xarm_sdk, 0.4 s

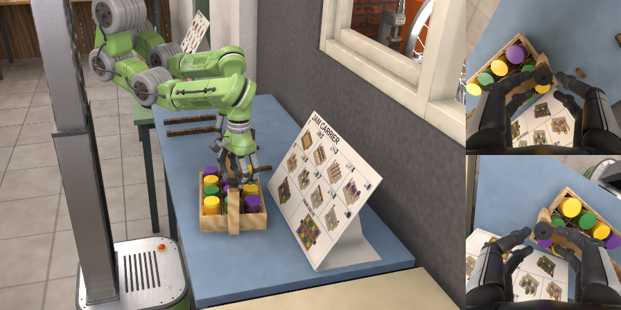R 343 -513 180, 0 0 -100, -44 90 0, 37, tips 18 -27 146, 18 27 146, -18 26 146, -18 -26 146. L 386 -267 180, 0 0 -100, 74 67 0, 37, tips 19 27 147, 18 -26 147, -18 -26 146, -18 26 146. Base. Camera 72 -1545 841, 21 85 -48, 97 -24 -1
right.set_servo_cartesian([342.6, -513.1, 180.1, 179.8, 0.0, -153.9])
right.set_gripper_position(253)
right.move_thumb(18.0, -26.6, 146.4)
right.move_index(18.4, 26.9, 146.1)
right.move_middle(-18.4, 25.9, 146.4)
right.move_ring(-18.4, -26.1, 146.1)
left.set_servo_cartesian([386.0, -267.1, 180.4, -179.8, -0.1, 132.0])
left.set_gripper_position(252)
left.move_thumb(18.6, 26.9, 146.6)
left.move_index(18.4, -26.5, 146.7)
left.move_middle(-18.4, -26.1, 146.3)
left.move_ring(-18.4, 26.1, 146.3)
base.move(0.0, 0.0, 0.0)

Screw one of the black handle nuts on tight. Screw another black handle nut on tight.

right.set_servo_cartesian([329.8, -503.9, 181.4, 179.9, 0.0, -100.5])
right.set_gripper_position(251)
right.move_thumb(18.0, -26.5, 146.4)
right.move_index(18.4, 26.8, 146.1)
right.move_middle(-18.4, 25.7, 146.5)
right.move_ring(-18.4, -25.8, 146.2)
left.set_servo_cartesian([391.3, -252.7, 181.4, -180.1, 0.2, 185.5])
left.set_gripper_position(254)
left.move_thumb(18.6, 26.7, 146.5)
left.move_index(18.4, -26.6, 146.6)
left.move_middle(-18.4, -26.0, 146.3)
left.move_ring(-18.4, 26.0, 146.3)
